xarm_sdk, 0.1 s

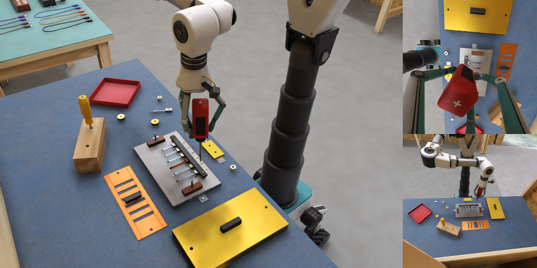R 476 23 199, 1 -3 -100, 85 -52 2, 24, tips 0 -43 198, 2 6 199, -4 5 198. Base. Camera 884 592 808, -45 -59 -67, -79 61 0
arm.set_servo_cartesian([476.5, 22.8, 198.9, 178.9, 1.2, 58.5])
arm.set_gripper_position(118)
arm.move_thumb(0.0, -42.5, 197.8)
arm.move_index(2.0, 5.9, 198.6)
arm.move_middle(-4.4, 5.3, 198.0)
base.move(0.0, 0.0, 0.0)

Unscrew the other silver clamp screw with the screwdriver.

arm.set_servo_cartesian([477.2, 38.4, 178.8, 179.0, 0.7, 58.5])
arm.set_gripper_position(269)
arm.move_thumb(0.0, 2.4, 184.4)
arm.move_index(-45.2, -26.6, 161.6)
arm.move_middle(42.8, -24.2, 162.9)
